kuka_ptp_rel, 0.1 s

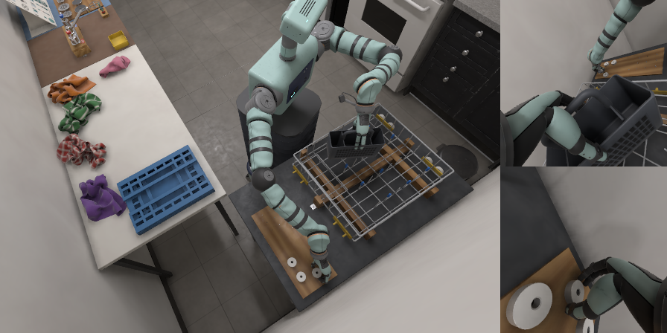R joints 66 69 -85 58 71 -49 55, 582 -584 887, -13 -32 -94, 93 -36 0, 41, tips 13 12 105, 20 66 105, 6 66 105. L joints 96 25 -54 97 100 -96 69, 429 -122 1154, 0 0 -100, -62 78 0, 72, tips 12 3 104, 19 -83 106, 5 -80 106. Torso joints 278. Base. Camera 529 -771 2101, -34 30 -89, 79 61 -10

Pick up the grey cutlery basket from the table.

R: GRIP(32.8)
R: SET_thumb({thumb_x 0.1, thumb_y 1.9, thumb_z 0.0})
R: SET_index({index_x 0.0, index_y -2.2, index_z 0.0})
R: SET_middle({middle_x 0.0, middle_y -2.3, middle_z 0.0})
L: GRIP(57.9)
